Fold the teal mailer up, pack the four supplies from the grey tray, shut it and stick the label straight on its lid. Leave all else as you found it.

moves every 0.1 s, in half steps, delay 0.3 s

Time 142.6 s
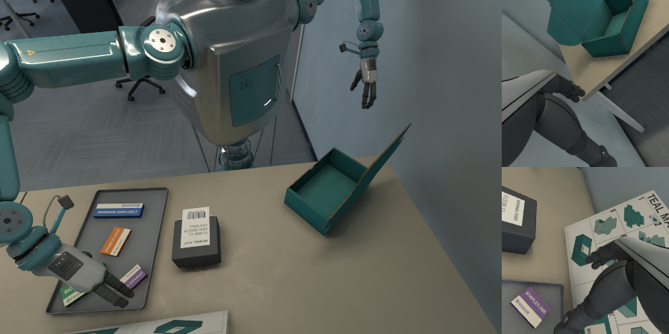C552 R423638280500600500586500449096t515488623i521606624m504606625e383557350 L606636445500600500486500599096t515512623i521394624m504394625e587537517

L501500502 B502511438
B502510439
B501509446
B501507459
B501504475
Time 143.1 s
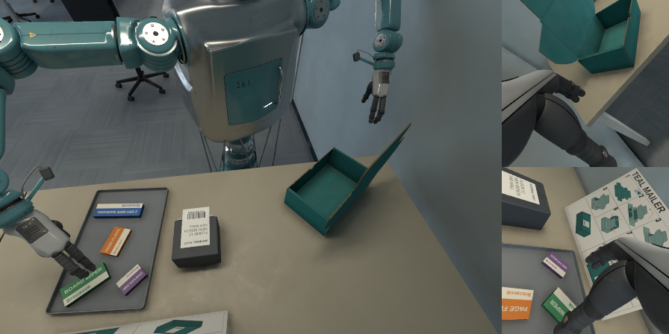C552 R396638298500600500574500433096t515488623i521606624m504606625e373557371 L609636422500600500506500600096t515512623i521394624m504394625e603537499

hold
hold
hold
hold
hold
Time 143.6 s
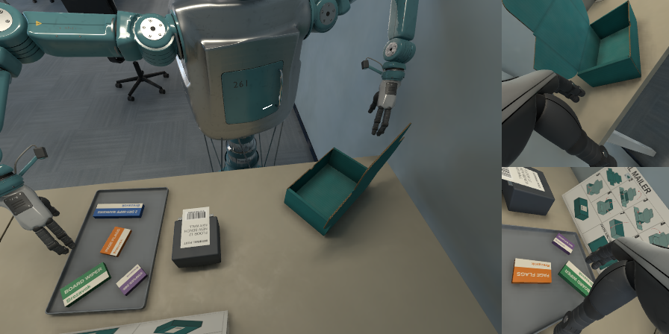C552 R383638309500600500566500425096t515488623i521606624m504606625e367557388 L608636410500600500517500599096t515512623i521394624m504394625e613538483

R505512485t500501500i500497501m500499500
R509522473t500506501i500489501m500493500
R507516478t500511501i500484501m500488500
R504510488500502500500t500515501m500488500
R510524469t500506500i500496500m500489500
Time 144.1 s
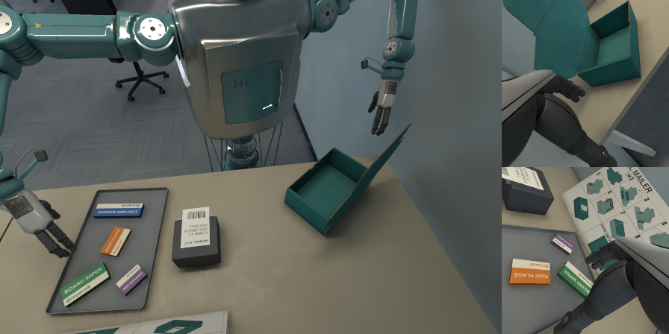C552 R384639307500600500567500425096t515489623i521604625m504606625e367558387 L608636410500600500516500599096t515512623i521394624m504394625e613538484

R521544441500502500500t500505500i500498500m500495500
R526556426500502500500i500498500m500499500
R525558429498504501500t500507500i500495500m501500500
R521560441t500503500i500499500m500499500
R516562456t500501500i500501500m500498500
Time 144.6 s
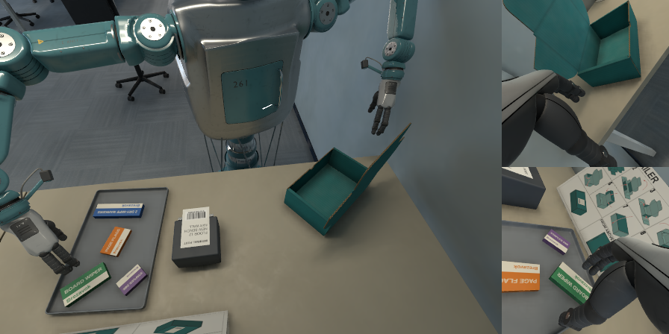C552 R388647297500600501566500424073t515502624i521590625m504591625e370564377 L608636410500600500516500599096t515512623i521394624m504394625e613538484

R508558476
R502548493
R500532500t500499500
R500520500t500503500i500497500m500497500
R500510500t500509500i500491500m500492500
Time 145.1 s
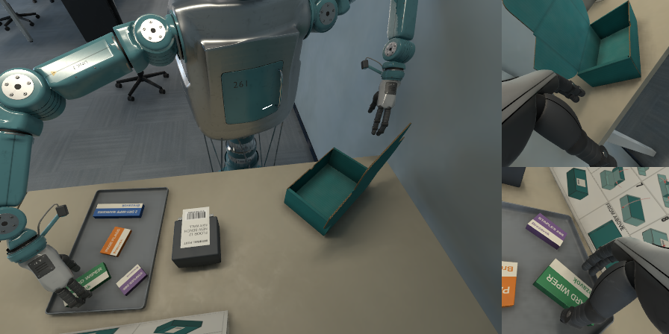C552 R392663285500600500564500423069t515505624i521589625m504590625e378579363 L608636410500600500516500599096t515512623i521394624m504394625e613538484

Rt500512500i500488500m500488500
Rt500511500i500488500m500488500
Rt500501500i500499500m500499500
Rt500504500i500498500m500500499
Rt500509499i500496499m500500499
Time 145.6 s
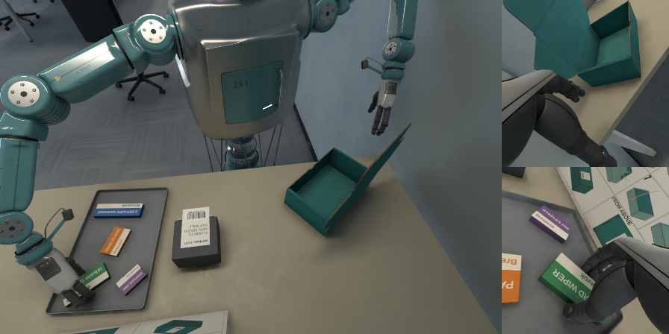C552 R392667285500600500564500423051t515514624i521579625m504580625e380582361 L608636410500600500516500599096t515512623i521394624m504394625e613538484

Rt500511498i500493499m500497499
Rt501510499i500492499m500496500
Rm500495500
Rt501509499i500492499
hold
Rm500497499
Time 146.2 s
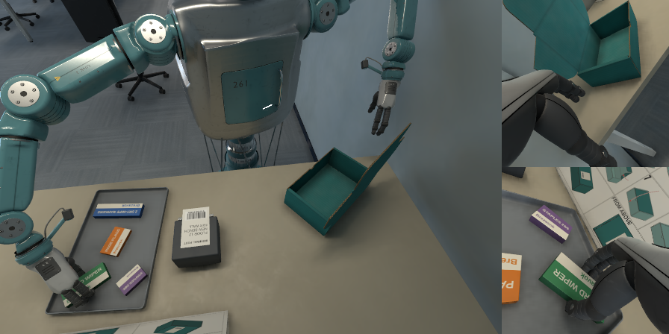C552 R392667285500600500564500423046t515517624i521578625m504579625e380581361 L608636410500600500516500599096t515512623i521394624m504394625e613538484

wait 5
R500498500
R500484500
R500466500
R500446500
R500434500
R500442500
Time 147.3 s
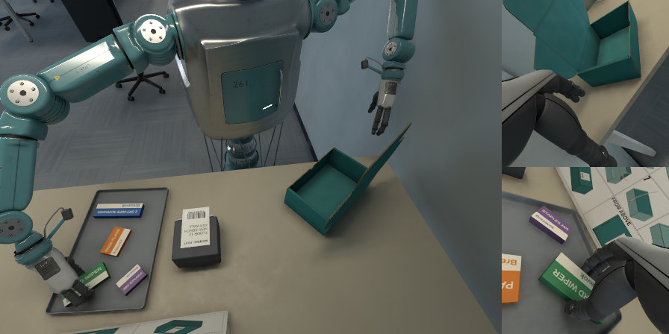C552 R392666285500600500564500423045t515517624i521577625m504577625e379581362 L608636410500600500516500599096t515512623i521394624m504394625e613538484

R500458500
R500478500
hold
hold
hold
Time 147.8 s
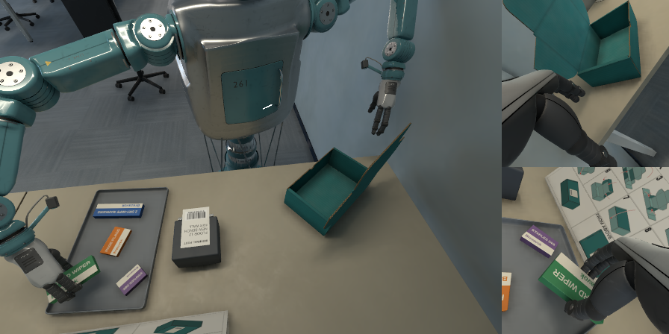C552 R392652285500600500564500423045t515517624i521577625m504577625e375574366 L608636410500600500516500599096t515512623i521394624m504394625e613538484

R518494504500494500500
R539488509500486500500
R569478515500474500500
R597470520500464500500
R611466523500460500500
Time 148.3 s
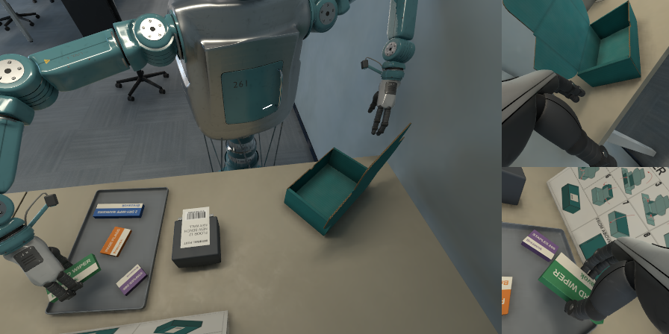C552 R395650285500600500567500425045t515517624i521577625m504577625e375573366 L608636410500600500516500599096t515512623i521394624m504394625e613538484

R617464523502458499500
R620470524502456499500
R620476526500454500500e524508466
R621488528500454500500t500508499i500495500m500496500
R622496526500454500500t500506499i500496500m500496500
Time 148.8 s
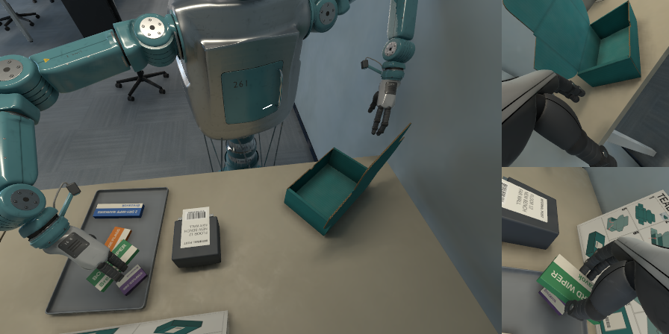C552 R422642291500600500588500453044t515518624i521576625m504577625e376573365 L608636410500600500516500599096t515512623i521394624m504394625e613538484

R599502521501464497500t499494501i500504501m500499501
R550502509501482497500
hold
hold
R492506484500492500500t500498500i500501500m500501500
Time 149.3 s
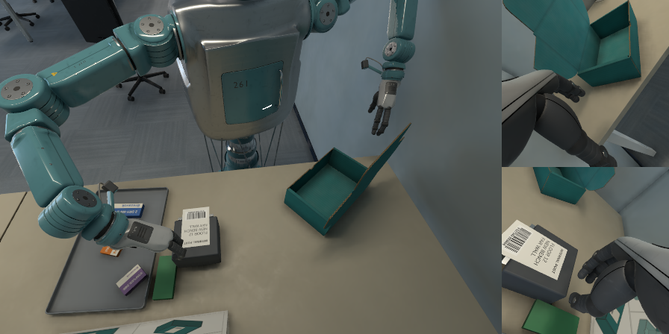C552 R451640297500600500599500489030t515526623i521570625m504572625e385577353 L609636410500600500516500599096t515512623i521394624m504394625e613538484

R484512463500482500500t500493500i500506500m500507500
R476518445500474500500t500488500i500512500m500512500
R472526440500472500500
R480542456500478500500
R489558476498488501500
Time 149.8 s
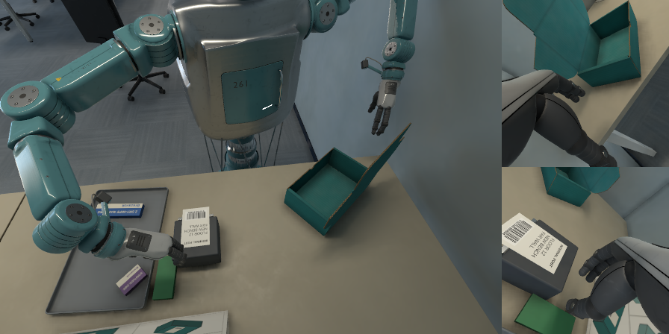C552 R449641292500600500600500499044t515517624i521576625m504577625e389579350 L608636410500600500516500599096t515512623i521394624m504394625e613538484

R494570489
R497572497
R499562498500500500500
R500546500
R500528500
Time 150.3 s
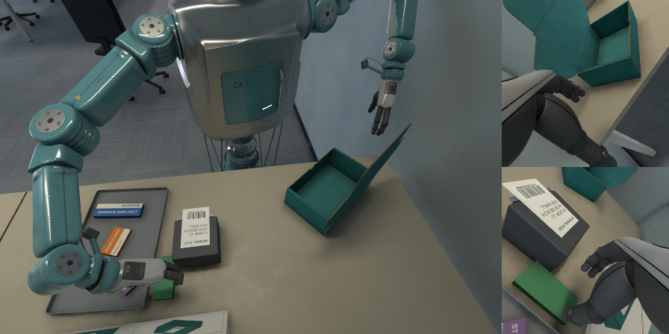C552 R445656284500600500599500512061t515509624i521585625m504585625e402587342 L608636410500600500516500599096t515512623i521394624m504394625e613538484

R500516500t500502500i500499500
R502510499i500498500m500499500
R502508499t500503500i500497500m500497500
R503506501500496500500t500504500m500499500
R504506501500492500500t501508500i500496500m500498500
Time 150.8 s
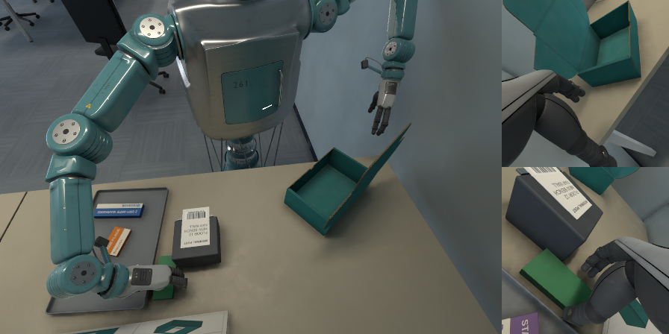C552 R445665284501600500599499512061t515509624i521585625m504585625e407593342 L608636410500600500516500599096t515512623i521394624m504394625e613538484

R504508501500488500500t500501500i500499500
R505508502500488500500t500498500
R501506502500488500500i500501500
R498504501500490500500t500498500i500501500
hold
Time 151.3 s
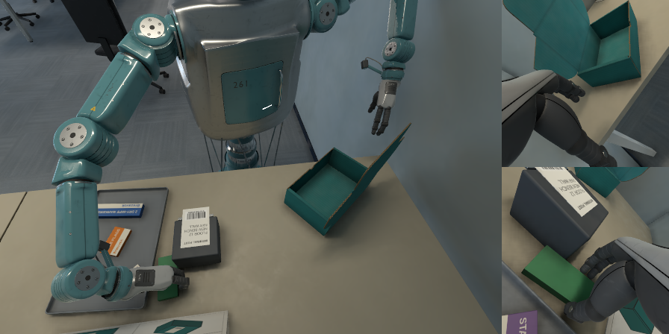C552 R446667284501600500598499519053t515514624i521581625m504582625e410594340 L608636410500600500516500599096t515512623i521394624m504394625e613538484

R500502500
hold
Rt500505500i500495500m500495500
hold
Rt500505500i500495500m500495500
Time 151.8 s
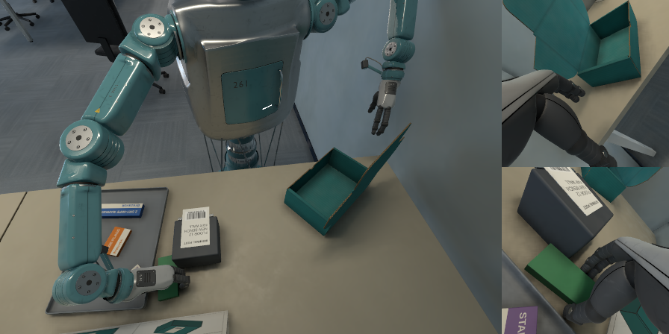C552 R446668284501600500597499524056t515511624i521582625m504582625e414595339 L608636410500600500516500599096t515512623i521394624m504394625e613538484

Rt500504500i500495500m500495500
Rt500502500i500499500m500499500
Rt500506500i500497500
Rt501511499i500495499m500499499
Rm500497499
Rt501511498i500492499m500495499
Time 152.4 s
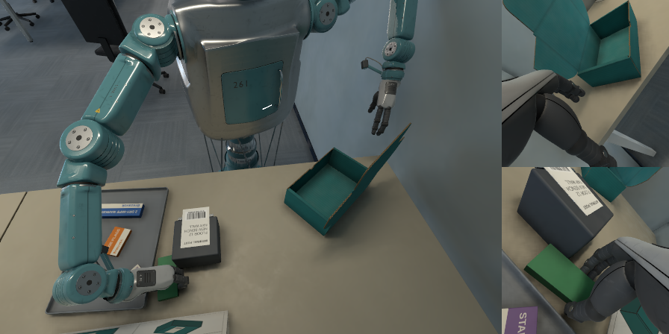C552 R446668284501600500597499524047t515514624i521577625m504577626e414595339 L608636410500600500516500599096t515512623i521394624m504394625e613538484

hold
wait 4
R500496500
R499490498
R497478497
R497466497e482476498
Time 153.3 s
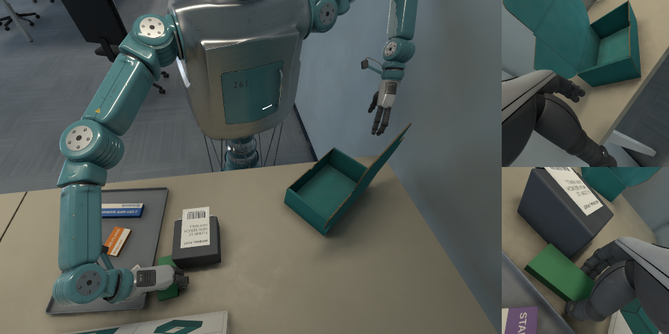C552 R446668284501600500597499524045t515516624i521576625m504577625e414595339 L608636410500600500516500599096t515512623i521394624m504394625e613538484

R499454496
R499440496
R499432496
R499428496
R499436498
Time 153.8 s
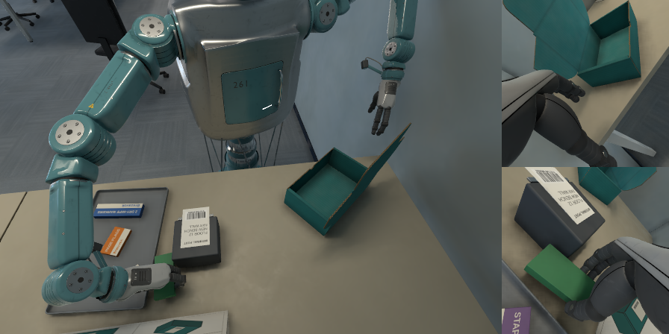C552 R446661284501600500597499524045t515516624i521576625m504577625e410591339 L608636410500600500516500599096t515512623i521394624m504394625e613538484

R499452498
R499470498
hold
hold
hold
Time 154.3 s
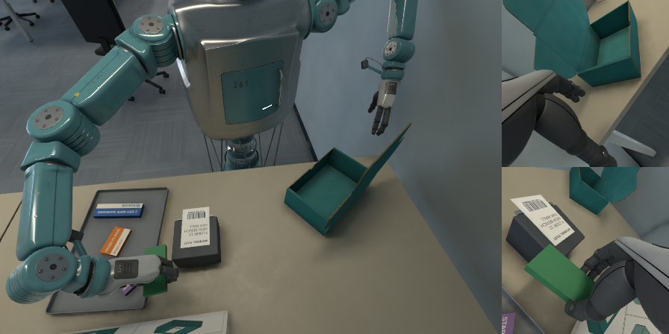C552 R445644283501600500597499524045t515516624i521576625m504577625e404583340 L608636410500600500516500599096t515512623i521394624m504394625e613538484

R517494506500506500500
R535486513501514502500
R564484524501526502500
R590486535500536500500e469486515
R608494544499544498500e475484513
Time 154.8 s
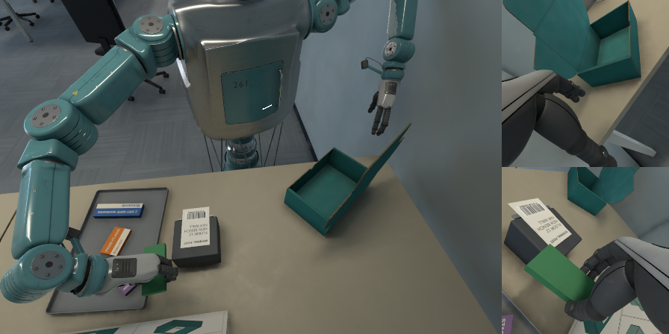C552 R447642283501600500597499522045t515516624i521576625m504577625e404583340 L608636410500600500516500599096t515512623i521394624m504394625e613538484

R617502547499548498500
R619506546499550498500
R619506546499548498500
R617504547501548497500
R617504547501548497500
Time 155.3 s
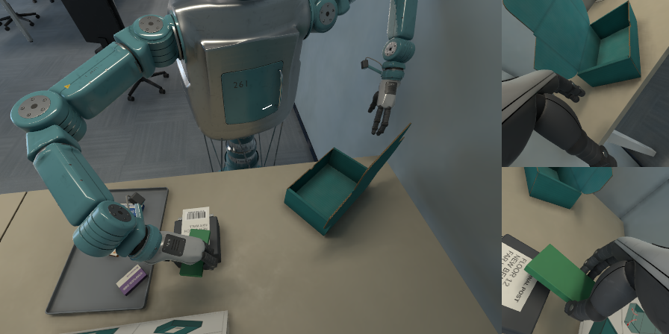C552 R471640292499600500599501488045t515516624i521576625m504576625e398580343 L608636410500600500516500599096t515512623i521394624m504394625e613538484

R618506544500550500500
R619506546500550500500
R615504554499542498500
R610502562499532498500e610528486
R603502573499520498500e608520493
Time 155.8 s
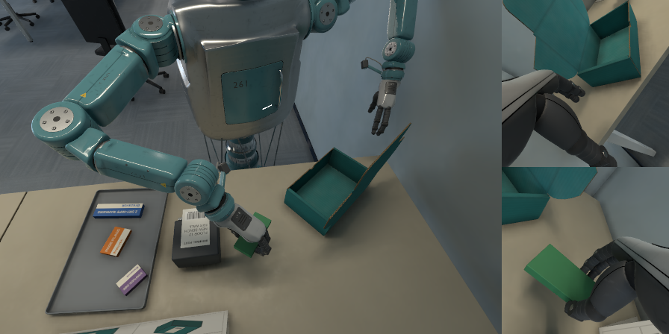C552 R503642305499600500585501447045t515516624i521576625m504576625e413583336 L608636410500600500516500599096t515512623i521394624m504394625e613538484

R599502583e604518500
R594500589e603518509
R594500589e607516519
R588506583e601516525
R576516574e588516532
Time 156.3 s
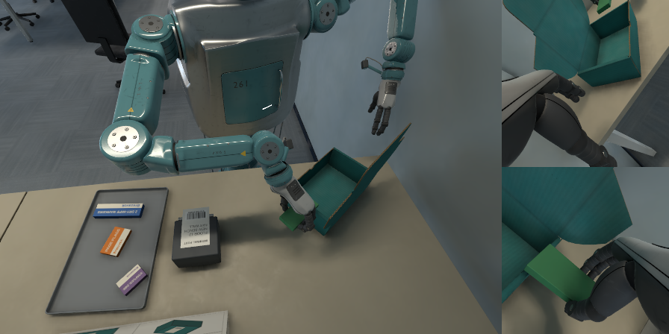C552 R532642323500600500569500427045t515516624i521576625m504576625e442590332 L608636410500600500516500599096t515512623i521394624m504394625e613538484

R553538553e560524531
R530560530e531532527
R510576511e512538521
R503580501e502538518
R500570500
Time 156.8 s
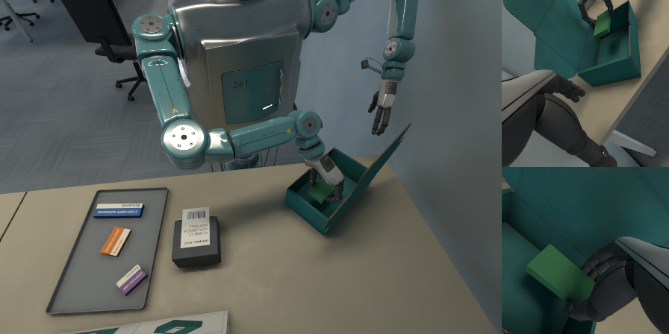C552 R554646344500600500569500427045t515516624i521576625m504576625e466595339 L609636410500600500516500599096t515512623i521394624m504394625e613537484

R498552501
R498532501
R500518500t500509499i499494499m500497499
Rt500504500i500498500m500499500
R500502500t500499500i500501500m500501500
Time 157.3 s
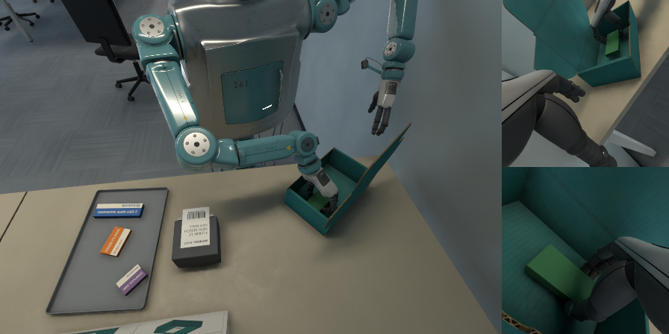C552 R555665345500600500569500428045t515516624i521576625m504576625e468604344 L608636410500600500516500599096t515512623i521394624m504394625e613538484

Rt500499500
Rt500498500i500502500m500502500
Rt500498500i500502500m500503500
Rt500496500i500505500m500505500
Ri500505500
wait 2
Rm500501500
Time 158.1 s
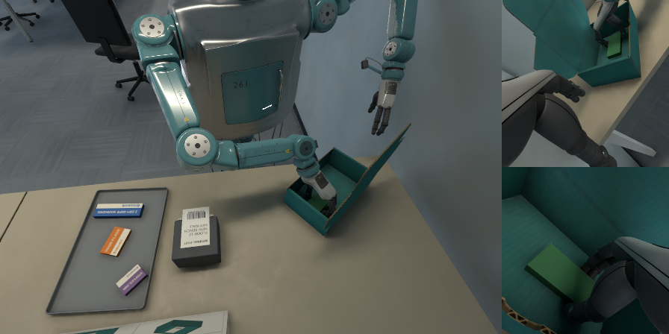C552 R555667345500600500569500428052t515513624i521580625m504580625e468605345 L608636410500600500516500599096t515512623i521394624m504394625e613538484

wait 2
R500482500
R500458500
R500428500e501464480
R497406497t500498500i500502500m500502500e499450475
R483408483
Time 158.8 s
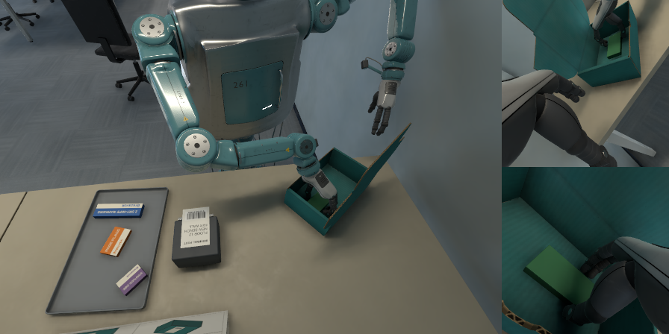C552 R555665345500600500569500428058t515510624i521583625m504583625e467605345 L608636410500600500516500599096t515512623i521394624m504394625e613538484

R466426466
R441456443
R422482426501498502500
R412496417e401480474
R409500414500498500500e398478482
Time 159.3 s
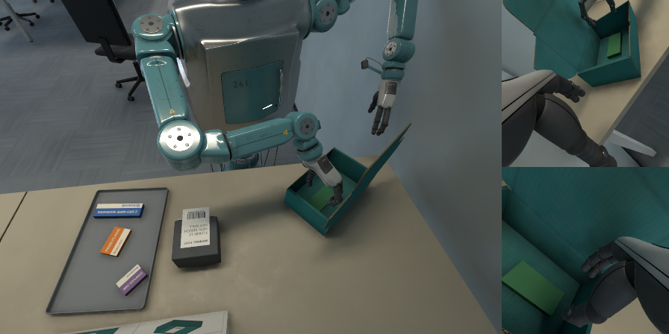C552 R550644340501600500569499428061t515509624i521585625m504585625e463594338 L608636410500600500516500599096t515512623i521394624m504394625e613538484

R407500415500496500500e398480490
R405498420e399480498
R398498431500498500500
R391498446500498500500
R383498460
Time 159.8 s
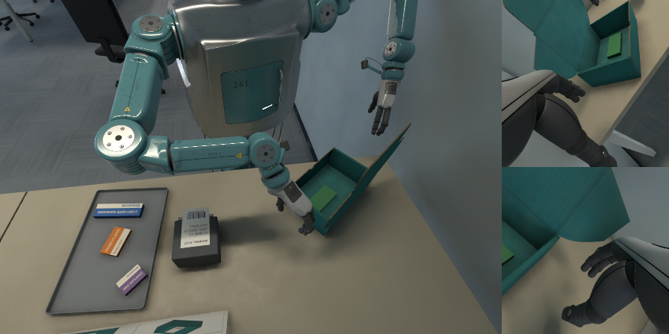C552 R525642317500600500571500429061t515508624i521585625m504585625e437589332 L608636410500600500516500599096t515512623i521394624m504394625e613538484

R381496465500498500500
R380494467e402470540
R380494469501498502500e409466544
R380494469501498502500e418470549
R378496470e426474553
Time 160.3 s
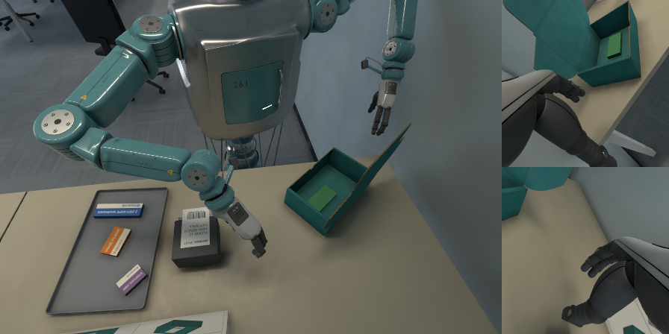C552 R495641305501600500572499431061t515508624i521585625m504585625e409584338 L608636410500600500516500599096t515512623i521394624m504394625e613538484

R378496468500498500500e434474554
R378496468500496500500
R380494467
R380498469501498502500
R385510472501496502500
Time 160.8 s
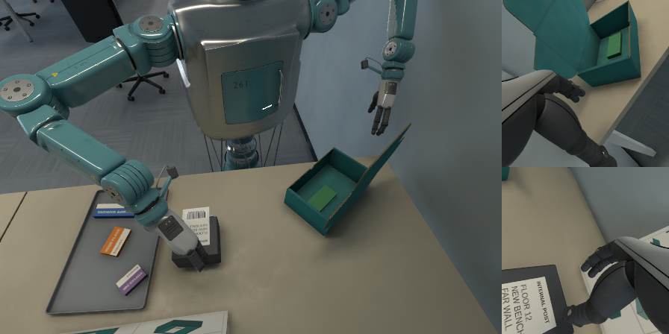C552 R461640296501600500574500432061t515508624i521585625m504585625e387576351 L608636410500600500516500599096t515512623i521394624m504394625e613538484

R392526473
R408548476500498500500
R425566481
R446560486
R467542491
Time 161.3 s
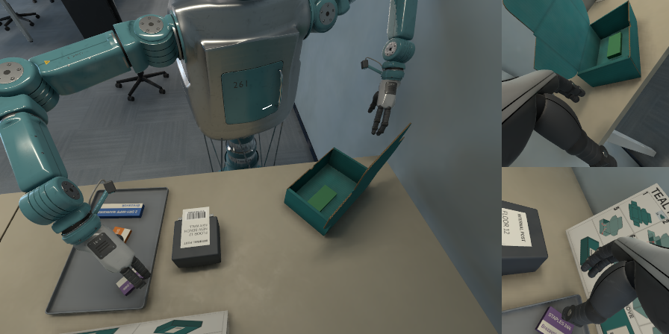C552 R431643289500600500575500434061t515508624i521585625m504585625e378573362 L608636410500600500516500599096t515512623i521394624m504394625e613538484

R485520495
R497506499
hold
hold
R500518500
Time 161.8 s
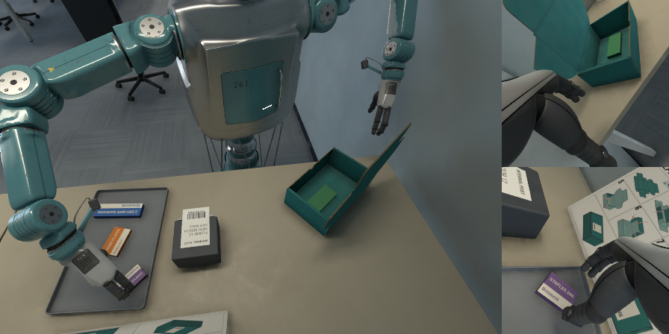C552 R420654286500600500575500434062t515508624i521585625m504585625e379576361 L608636410500600500516500599096t515512623i521394624m504394625e613538484

R497538499
R500550500
R500548500
R500536500
R499524498t500504500i500497500m500497500
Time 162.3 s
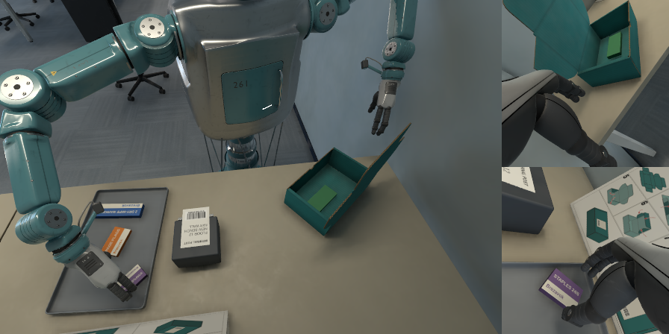C552 R420660286500600500575500434062t515508624i521585625m504585625e380578360 L608636410500600500516500599096t515512623i521394624m504394625e613538484

Rt500509500i500492500m500492500
Rt500513500i500488500m500488500
Rt500512500i500488500m500488500
Rt501500500i500499500m499500500
Rt501503500i500498500m500500499
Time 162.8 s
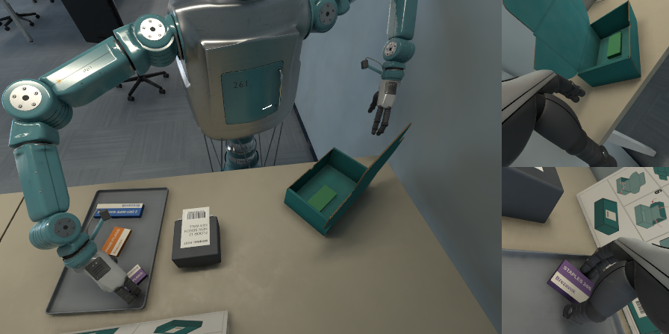C552 R420667286500600500575500434052t515514624i521580625m504580625e383582358 L608636410500600500516500599096t515512623i521394624m504394625e613538484

Rt501508499i500496499m500499499
Rt500511498i500493498m500496499
Rt500510498i500492499m500495500
hold
hold
hold
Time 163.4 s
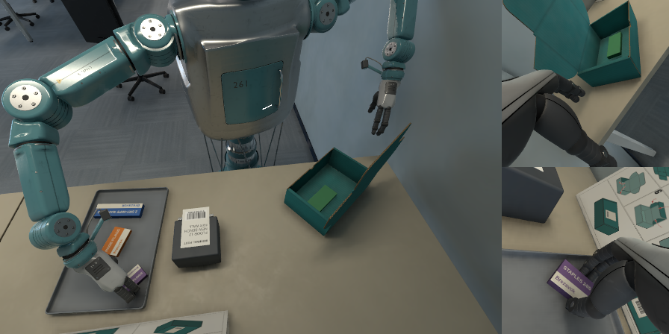C552 R420667286500600500575500434038t515521624i521574625m504574625e383582358 L608636410500600500516500599096t515512623i521394624m504394625e613538484

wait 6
R500498500
R500486500
R500468500
R500446500
R500434500
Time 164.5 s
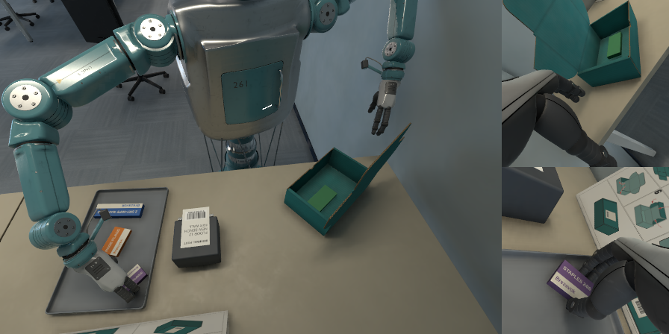C552 R420667286500600500575500434037t515520624i522573626m504573625e382582358 L608636410500600500516500599096t515512623i521394624m504394625e613538484

R500442500
R500458500
R500476500
Rt502510499
hold
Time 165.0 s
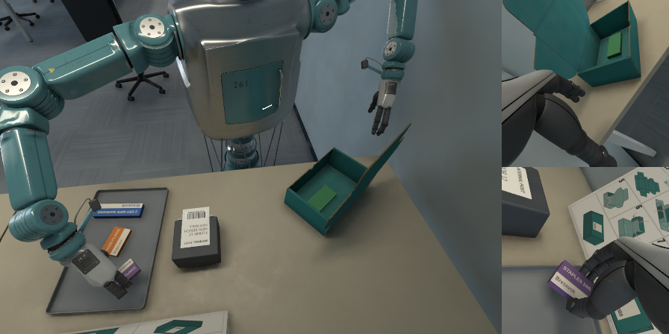C552 R420654286500600500575500434037t515520624i522573626m504573625e379576361 L608636410500600500516500599096t515512623i521394624m504394625e613538484

hold
R514488503
R531474508
R554456514500502500500
R577446519
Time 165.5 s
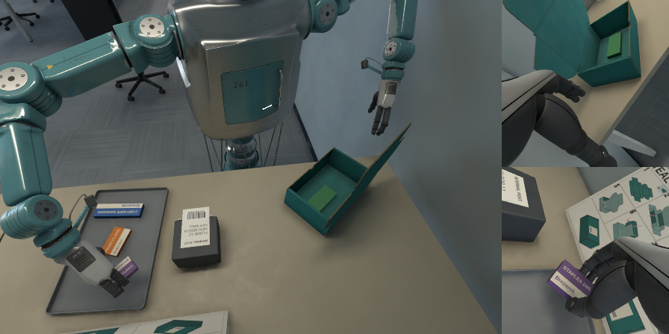C552 R420651286500600500575500434037t516520625i522573626m504573625e378575362 L608636410500600500516500599096t515512623i521394624m504394625e613538484

R596458525500502500500e508490486
R610478528500504500500
R620494531
R623502534502504499500
R625504533499504498500
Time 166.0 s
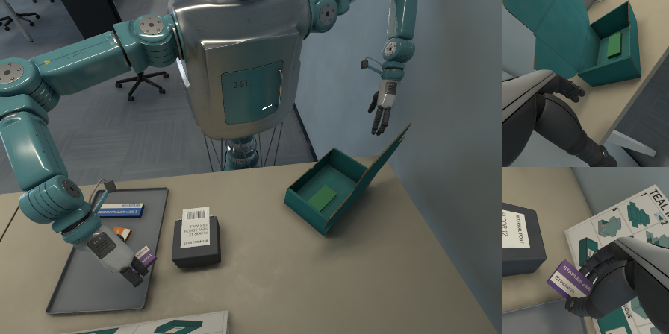C552 R436640290500600500575500433037t516520625i522573626m504573625e378573361 L608636410500600500516500599096t515512623i521394624m504394625e613538484

R624506531499504498500t500510498m500497499e560518444
R624506531
R626504531500504500500
R625506533
R625504533499504498500
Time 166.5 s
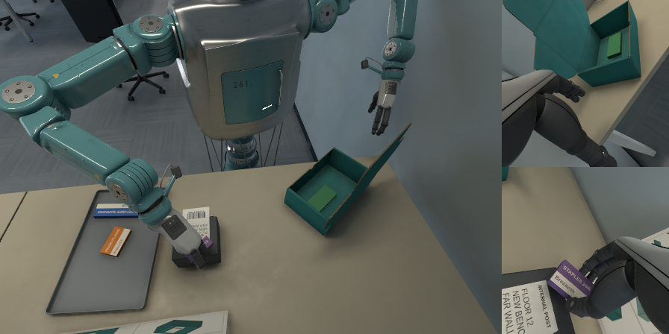C552 R470640298500600500572500431037t516520625i522573626m504573625e390577349 L608636410500600500516500599096t515512623i521394624m504394625e613538484

R624504531499504498500e604524458
R621506535500504500500e609520467
R616504545e609520477
R610502558e606520487
R603502573e600520495
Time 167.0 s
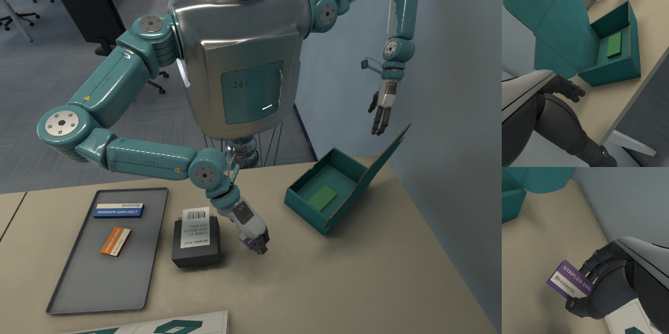C552 R504642307500600500570500429037t516520624i522573626m504573625e414584335 L608636410500600500516500599096t515512623i521394624m504394625e613538484

R597500584e601518502
R592500590e602516510
R592500590e605514519
R594500589e606512529
R592500590e607512537
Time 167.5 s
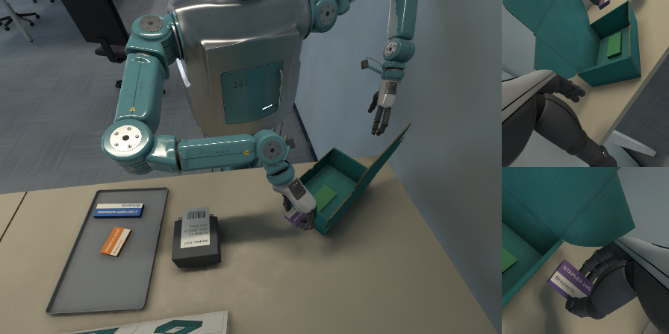C552 R533642324500600500569500428037t516520624i522573626m504573625e443589332 L608636410500600500516500599096t515512623i521394624m504394625e613538484

R592498590e606508546
R592500588e603506554
R584508580499500498500e592506560
R570522568e575510560
R546542545
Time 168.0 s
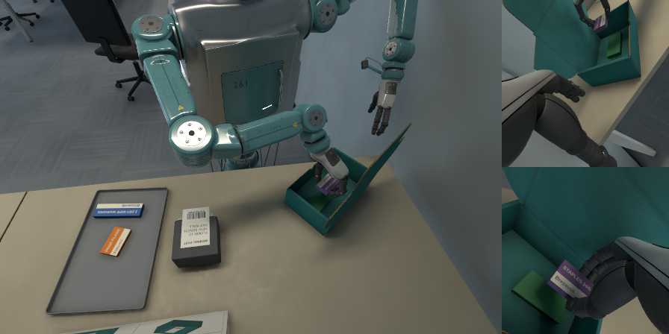C552 R559642348500600500569500428037t516520624i522573626m504573625e472593341 L608636410500600500516500599096t515512623i521394624m504394625e613538484

R523562523e518540538
R507576508e499554532
R503578501e493556532
R500566500t499510498m501496498e491548529
R498548501e495534521
